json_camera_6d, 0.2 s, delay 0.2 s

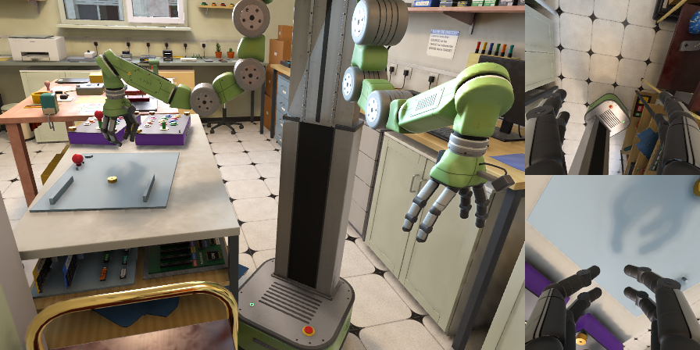R -488 -125 1238, -5 88 48, -57 37 -73, 33, tips 19 -25 147, 18 24 147, -18 25 146, -18 -25 147. L 353 94 687, -3 91 41, -93 12 -35, 126, tips 18 74 147, 18 -74 147, -18 -74 147, -18 74 147. Base. Camera 494, 3 -91 -41
{"right": {"position": [-0.488, -0.125, 1.238], "rotation": [0.820, 0.304, -0.484, -0.570, 0.368, -0.735], "gripper": 0.033, "thumb": [0.019, -0.025, 0.147], "index": [0.018, 0.024, 0.147], "middle": [-0.018, 0.025, 0.146], "ring": [-0.018, -0.025, 0.147]}, "left": {"position": [0.353, 0.094, 0.687], "rotation": [0.371, 0.393, -0.841, -0.928, 0.124, -0.351], "gripper": 0.126, "thumb": [0.018, 0.074, 0.147], "index": [0.018, -0.074, 0.147], "middle": [-0.018, -0.074, 0.147], "ring": [-0.018, 0.074, 0.147]}, "base": [0.000, 0.000, 0.000]}

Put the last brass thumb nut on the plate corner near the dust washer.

{"right": {"position": [-0.483, -0.064, 1.128], "rotation": [0.992, 0.089, -0.089, -0.119, 0.432, -0.894], "gripper": 0.034, "thumb": [0.019, -0.025, 0.147], "index": [0.018, 0.025, 0.147], "middle": [-0.018, 0.025, 0.147], "ring": [-0.018, -0.025, 0.147]}, "left": {"position": [0.353, 0.094, 0.687], "rotation": [0.371, 0.395, -0.841, -0.928, 0.123, -0.351], "gripper": 0.126, "thumb": [0.018, 0.074, 0.147], "index": [0.018, -0.074, 0.147], "middle": [-0.018, -0.074, 0.147], "ring": [-0.018, 0.074, 0.147]}, "base": [0.000, 0.000, 0.000]}
